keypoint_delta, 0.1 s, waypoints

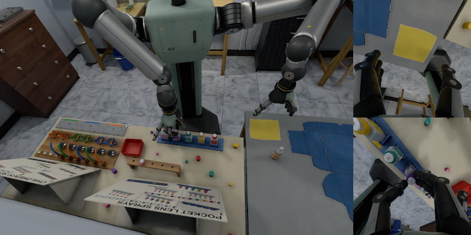R -94 697 455, 0 100 0, -74 0 -67, 16, tips 0 -18 145, 23 12 147, 0 16 147, -23 103 129. L 366 667 500, 0 100 1, -100 0 -5, 126, tips 0 76 145, 23 -74 147, 0 -74 147, -23 -74 147. Base. Camera 1557, -9 79 60, 99 12 0

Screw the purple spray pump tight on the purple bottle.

R502501501493499483508499522t500506498i500497498m500495498r500496503 L500500501499500498499501498 B501500500
